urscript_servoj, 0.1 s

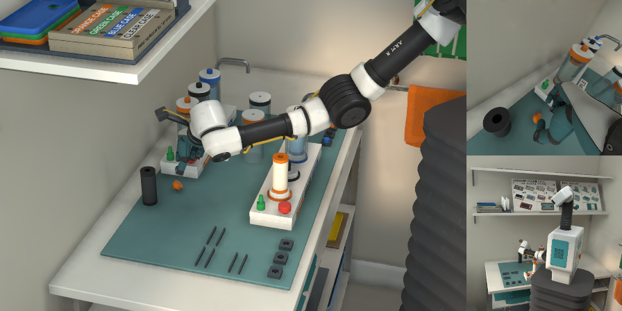R joints 28 25 53 -17 -79 116, 476 -581 891, 30 -12 -95, -48 -88 -4, 22, tips 17 21 107, 17 73 107, 6 43 74, -10 40 66, -22 39 60. Torso joints 456. Base. Camera 1228 858 1889, -46 -72 -51, -84 54 -1
servoj([0.4897, 0.4371, 0.9293, -0.2939, -1.3824, 2.0322])
rq_move(196)
set_thumb([0.017, 0.021, 0.107])
set_index([0.017, 0.073, 0.107])
set_middle([0.006, 0.043, 0.074])
set_ring([-0.010, 0.040, 0.066])
set_little([-0.022, 0.039, 0.060])
set_torso([0.456])
set_base([0.000, 0.000, 0.0000])

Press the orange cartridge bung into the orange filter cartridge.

servoj([0.5094, 0.4167, 0.8226, -0.3239, -1.2999, 2.0742])
rq_move(195)
set_thumb([0.017, 0.020, 0.107])
set_index([0.017, 0.074, 0.108])
set_middle([0.006, 0.044, 0.074])
set_ring([-0.009, 0.040, 0.066])
set_little([-0.021, 0.039, 0.059])
set_base([0.000, 0.000, 0.0002])
